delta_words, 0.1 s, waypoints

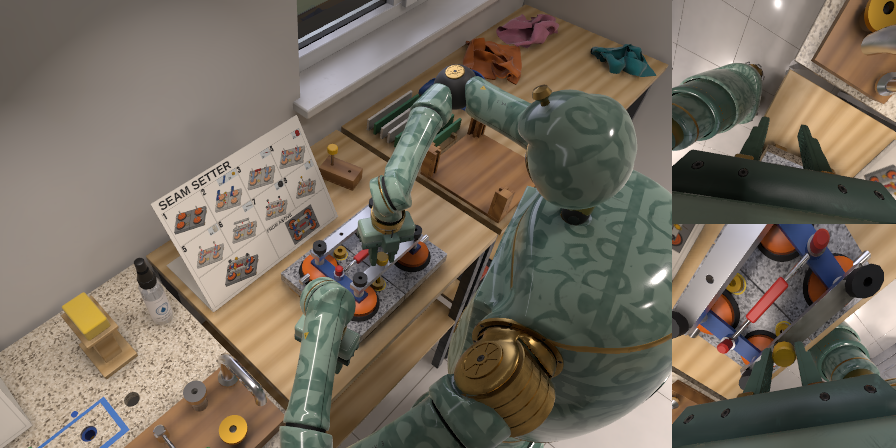R 121 968 713, 0 100 -1, 97 0 24, 31. L 1 982 473, 0 100 0, -88 0 48, 41. Base. Camera 1123, 2 77 64, 100 -2 0

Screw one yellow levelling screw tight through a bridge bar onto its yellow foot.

R left 2 away 2 ccw 1 open 8 L up 1 away 1 cw 1 B500500499
